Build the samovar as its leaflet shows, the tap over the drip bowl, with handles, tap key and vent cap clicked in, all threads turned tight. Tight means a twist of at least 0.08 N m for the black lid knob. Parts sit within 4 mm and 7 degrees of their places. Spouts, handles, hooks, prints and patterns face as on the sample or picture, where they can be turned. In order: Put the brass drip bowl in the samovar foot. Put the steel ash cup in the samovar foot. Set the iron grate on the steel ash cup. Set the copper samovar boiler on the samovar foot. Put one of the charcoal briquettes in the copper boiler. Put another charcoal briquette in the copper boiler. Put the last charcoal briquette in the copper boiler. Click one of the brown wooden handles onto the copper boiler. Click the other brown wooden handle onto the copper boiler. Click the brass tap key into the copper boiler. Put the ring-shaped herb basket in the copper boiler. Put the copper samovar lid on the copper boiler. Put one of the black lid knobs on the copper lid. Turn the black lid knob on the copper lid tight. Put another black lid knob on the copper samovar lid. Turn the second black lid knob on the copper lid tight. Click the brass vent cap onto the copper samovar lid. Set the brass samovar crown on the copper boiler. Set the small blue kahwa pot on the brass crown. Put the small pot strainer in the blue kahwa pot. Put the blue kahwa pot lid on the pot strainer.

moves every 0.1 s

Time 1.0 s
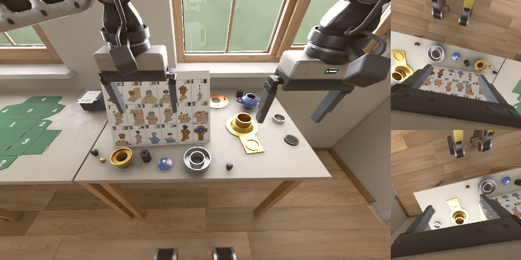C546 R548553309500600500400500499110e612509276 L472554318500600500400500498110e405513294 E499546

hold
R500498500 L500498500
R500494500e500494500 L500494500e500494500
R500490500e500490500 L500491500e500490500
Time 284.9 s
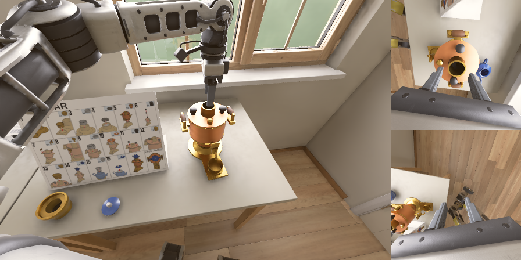C546 R590544284500600500553500415042e614487216 L510569351500600500494500600060e446516317 E511546

L499506503500494500500
L500503501
hold
L500500500500500500500
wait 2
L501505500
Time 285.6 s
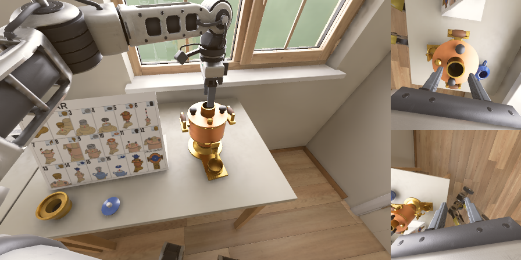C546 R590544284500600500553500415042e614487216 L510570352500600500491500600060e446517317 E511546

L501511500
L501518499
L500520499
L500517500
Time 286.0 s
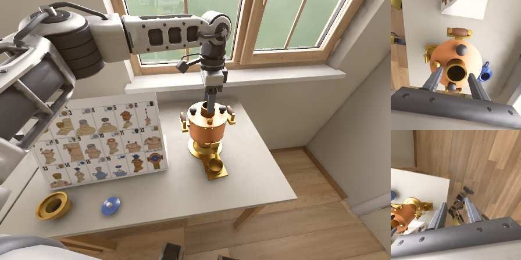C546 R590544284500600500553500415042e614487216 L510577352500600500491500600060e446520318 E511546

L500512500
L501506500
L500502500
hold
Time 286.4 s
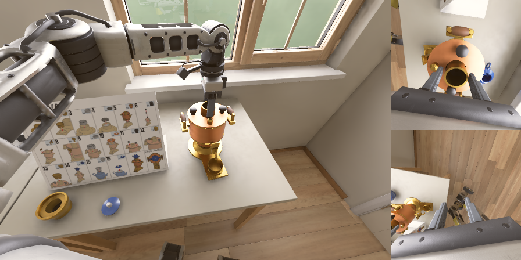C546 R590544284500600500553500415042e614487216 L510580352500600500491500600060e446522318 E511546

L500500500500500500460
L500500500500500500460
L500500500500500500460
L500500500500500500490
L500500500500500500490
L500500500500500500490
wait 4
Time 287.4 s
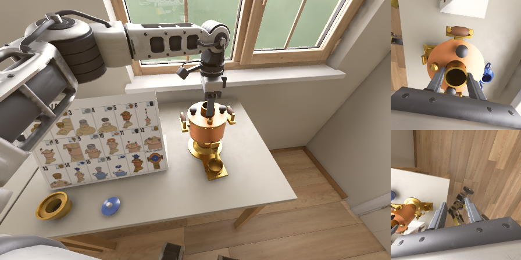C546 R590544284500600500553500415042e614487216 L510580352500600500491500600049e446522318 E511546

L500500500500496500500
L500500500500494500500
L500500500500495500500
hold
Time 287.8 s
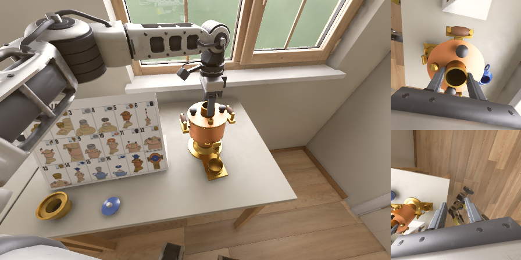C546 R590544284500600500553500415042e614487216 L510580352500600500485500599049e446522318 E511546

hold
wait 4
L500500500500499500511
hold
hold
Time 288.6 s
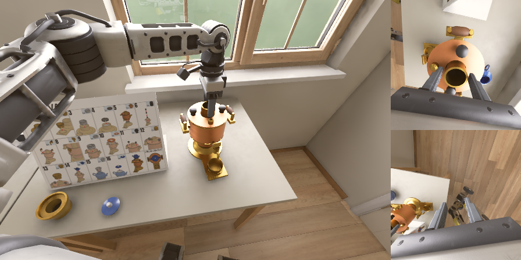C546 R590544284500600500553500415042e614487216 L510580352500600500484500599060e446522318 E511546

hold
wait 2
L500495500
L501488500500500500496
L502479500
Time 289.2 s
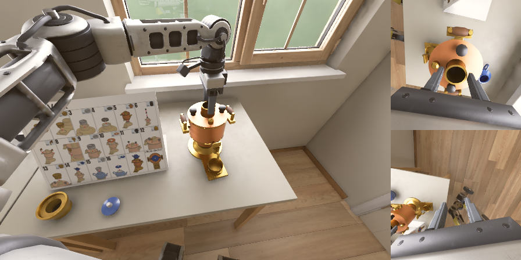C546 R590544284500600500553500415042e614487216 L510577352500600500484500599056e446521318 E511546

L505473500500501500480
L513476501
L521486502500501501493
L525498503500501501500
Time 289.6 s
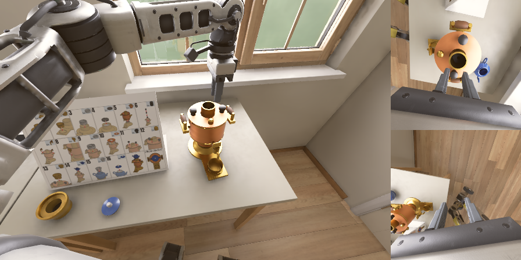C546 R590544284500600500553500415042e614487216 L515568352500600500485500599029e453517317 E511546

L523507503500501500500
L515510502501501500500
L508508501
L503505501
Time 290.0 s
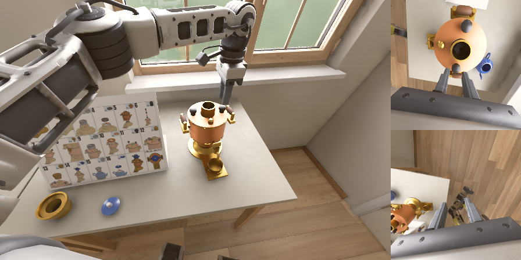C546 R590544284500600500553500415042e614487216 L522571353499600500487500599029e461519316 E511546

L501502500
hold
hold
hold
L500505500
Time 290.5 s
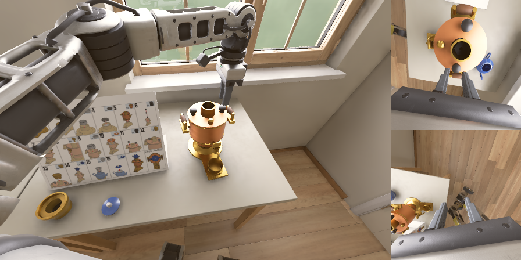C546 R590544284500600500553500415042e614487216 L523572353500600501487499599029e461519316 E511546

L500512500
L500518501499500499500
L500520501
L499517501
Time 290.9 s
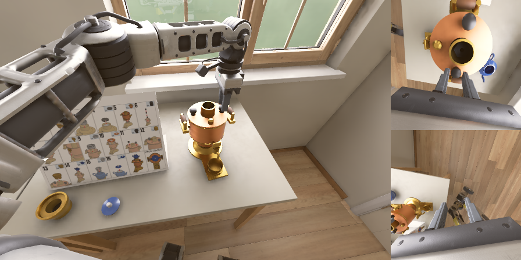C546 R590544284500600500553500415042e614487216 L523580353500600500487500599029e461522316 E511546

L500512500
hold
L500502500
hold
L500500500500500500471
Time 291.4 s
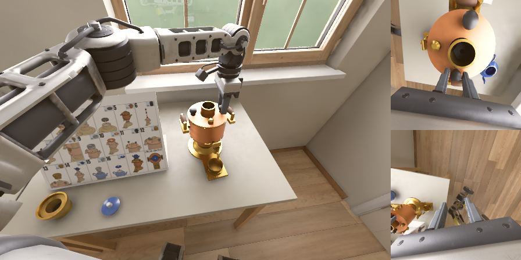C546 R590544284500600500553500415042e614487216 L523582354500600500487500599029e461524316 E511546

hold
hold
hold
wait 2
L500500501500496500500
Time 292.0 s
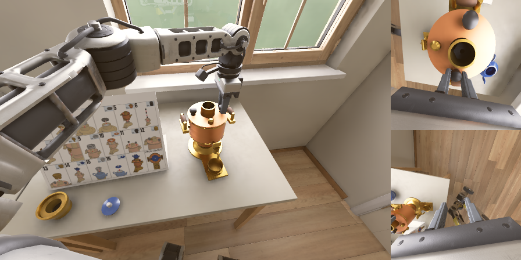C546 R590544284500600500553500415042e614487216 L523582354500600500487500599024e461524316 E511546

L500500503500492500500
L499500504500491500500
L499500504500492500500
L500500503500495500500
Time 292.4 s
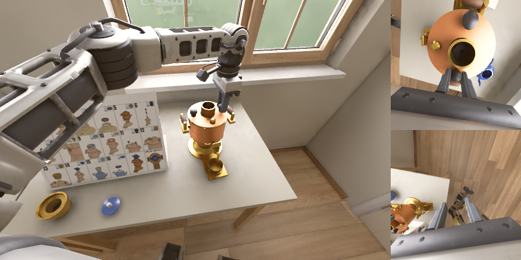C546 R590544284500600500553500415042e614487216 L522582355500600500474500597024e461524316 E511546

L500500501500498500500
hold
L500500500
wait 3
L500500500500500500510
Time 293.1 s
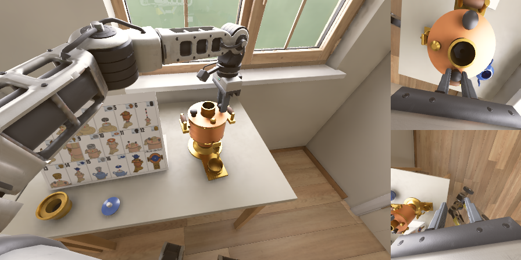C546 R590544284500600500553500415042e614487216 L522582355500600500474500596025e462524316 E511546

L500500500500500500506
hold
hold
hold
hold
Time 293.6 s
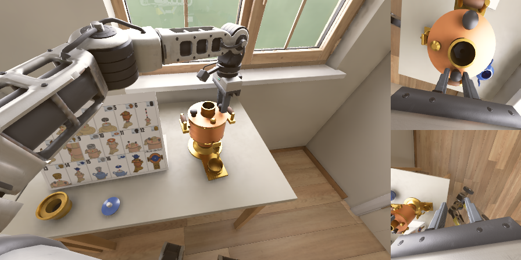C546 R590544284500600500553500415042e614487216 L522582355500600500474500596030e462524316 E511546

L500494500
L500487500
L499478499500501500500
L496471498500502500505
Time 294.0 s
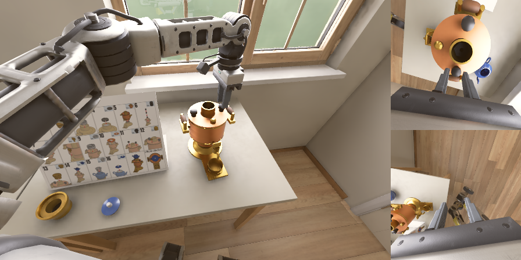C546 R590544284500600500553500415042e614487216 L522577355500600500474500597030e462522316 E511546

L488473494500507500500
L478480489500513500511
L465489483500520500500
L455496477500526500512
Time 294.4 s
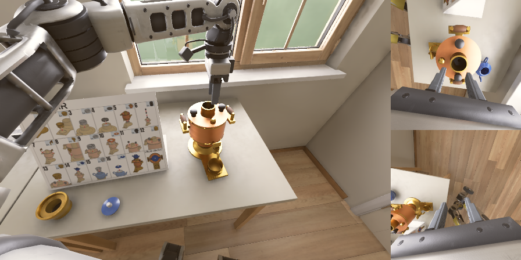C546 R590544284500600500553500415042e614487216 L510567349501600500498500600057e449516317 E511546

L448500473499530501500
L445502471499532501512
L444506471499533500500
L444510471500533500512
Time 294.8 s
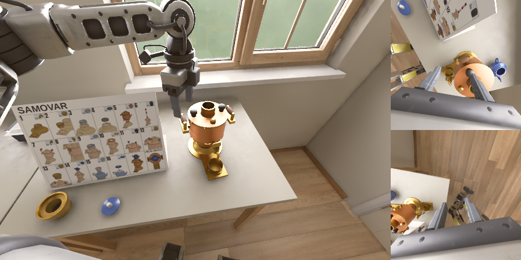C546 R590544284500600500553500415042e614487216 L487569337501600500544500590081e422517314 E511546

L445514471500533501500
L446517472499533501511
L446520472499532501500
L446522472499532500503e450513461
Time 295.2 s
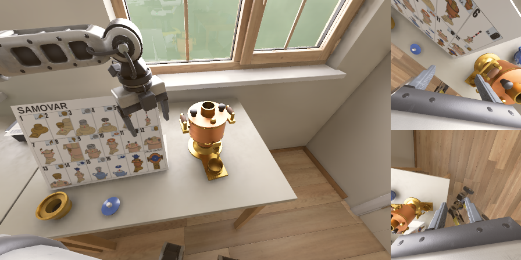C546 R590544284500600500553500415042e614487216 L463576325500600500581500559096e398523302 E511546

L447522472499531500500e454512456
L447522473500531501500e458513451
L448524473500531501500e462513446
L449525473500531500500
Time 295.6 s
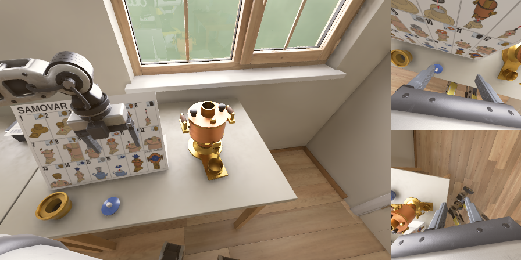C546 R590544284500600500553500415042e614487216 L441587313500600500599500516096e380528280 E511546

L449525474500531500500
L448525474500531501500
L448526474500530501500
L449526474500530500500
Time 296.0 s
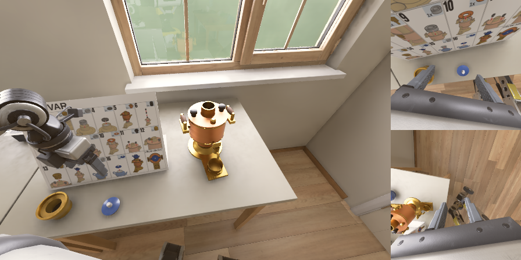C546 R590544284500600500553500415042e614487216 L421596303500600500597500477096e371532252 E511546

L449526473500531500500e500499441
L450525474500530501500e503497448
L455523477500527501500e505496458
L461521480500524500500e506495469
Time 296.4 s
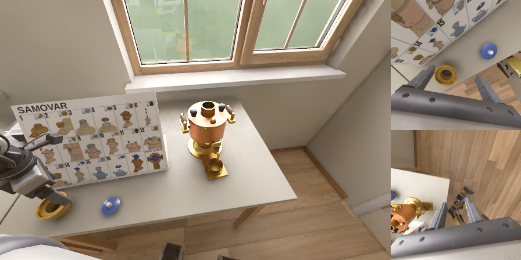C546 R590544284500600500553500415042e614487216 L398608291500600500576500435096e371531229 E511546

L469519484500519500500
L477517488500514501500
L486513493500509501500
L492508496500505500500
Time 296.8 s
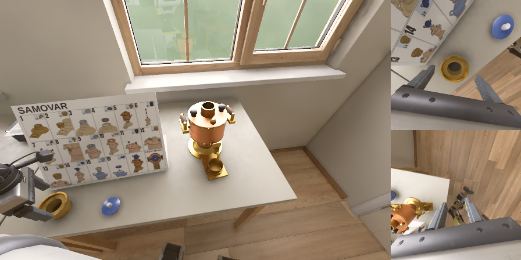C546 R590544284500600500553500415042e614487216 L389615286500600500562500422096e373529223 E511546

L497504499
hold
L500500500
hold
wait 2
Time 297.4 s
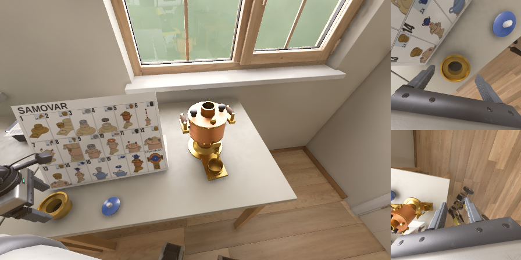C546 R590544284500600500553500415042e614487216 L389616286500600500562500421096e373529223 E511546

L500504500
L499508500
L498514501
L499518501
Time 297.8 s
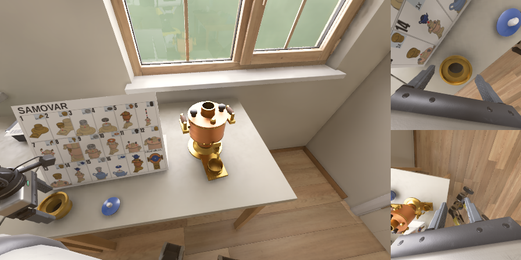C546 R590544284500600500553500415042e614487216 L388620286500600500562500421096e372529225 E511546

L500518500e498506510
L500515500
L500510500
L500507500
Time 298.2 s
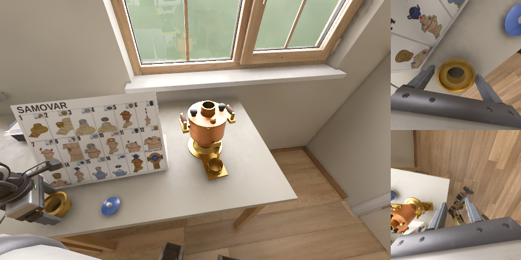C546 R590543284500600500553500415042e614487216 L388626286500600500562500421096e372530229 E511546

hold
hold
hold
L500500500500500500460
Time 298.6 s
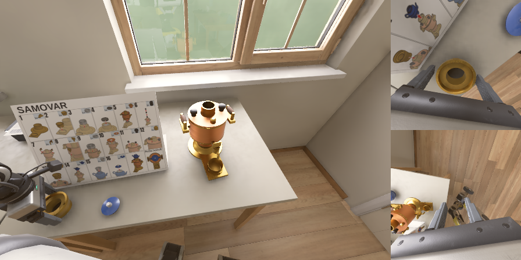C546 R590543284500600500553500415042e614487216 L388626286500600500562500421095e371530229 E511546

L500500500500500500460
L500500500500500500460
L500500500500500500490
L500500500500500500490
L500500500500500500490
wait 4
L500495500
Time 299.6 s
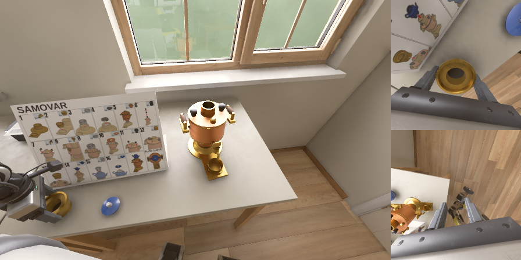C546 R590543284500600500553500415042e614487216 L388626286500600500562500421079e371530229 E511546

L502489501500499500500
L508480504500497500500
L515472508500493500500
L527470515500486500500e498505507
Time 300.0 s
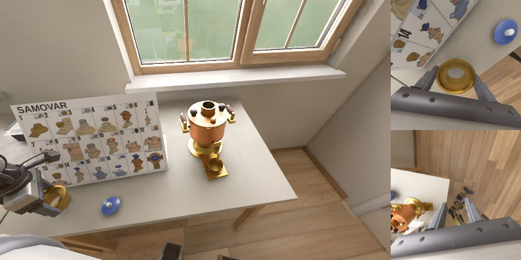C546 R590543284500600500553500415042e614487216 L393616289500600500568500427079e372529227 E511546

L539472521500481500500e496508522
L545473525500478500500e495508535
L547473526500477500500
L548474525500477500500
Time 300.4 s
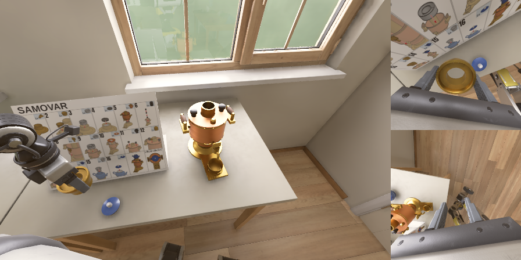C546 R590544284500600500553500415042e614487216 L412605299499600500588501452079e370532241 E511546

L548474525500476499500
L547473525500476499500
L547473526500476500500
L547473526500476500500
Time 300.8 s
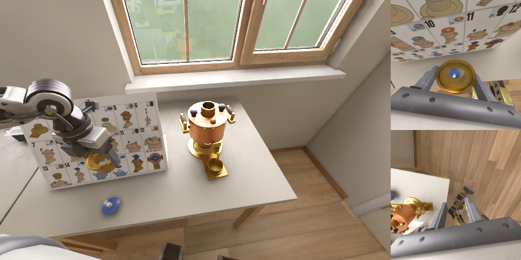C546 R590544284500600500553500415042e614487216 L430595309500600500598500481079e373531266 E511546

L548474526500476500500
L548474526500476500500e529485554
L547473525500476499500e533482548
L547473525501476499500
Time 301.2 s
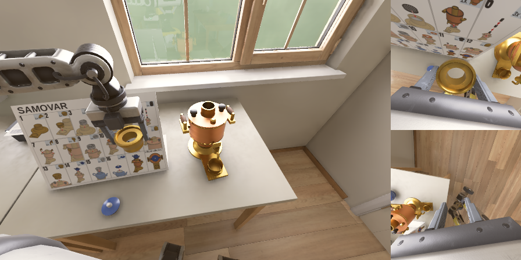C546 R590544284500600500553500415042e614487216 L453582321500600500598500521079e386525290 E511546

L547473525501476500500
L548473526500477500500
L548473526500477500500
L548474525500476500500
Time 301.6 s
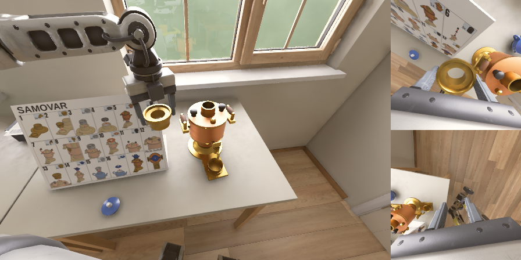C546 R590543284500600500553500415042e614487216 L472572331499600499587501550079e405518306 E511546

L548475526501476499500
L549480527501476500500
L549485527501476500500
L546492525501477500500
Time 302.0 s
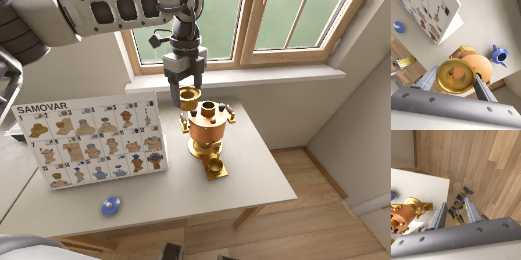C546 R590543284500600500553500415042e614487216 L496562344499600500560501580079e427513314 E511546

L541498522501479499500
L533505518500484499500
L524509514500488500500
L514510509501492500500
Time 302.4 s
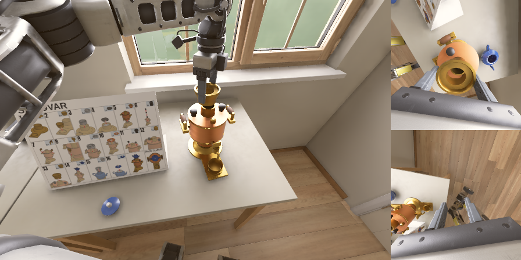C546 R590543284500600500553500415042e614487216 L509565351500600499540501592079e445514316 E511546

L507507505501496500500
L502504502
hold
L500500500
hold
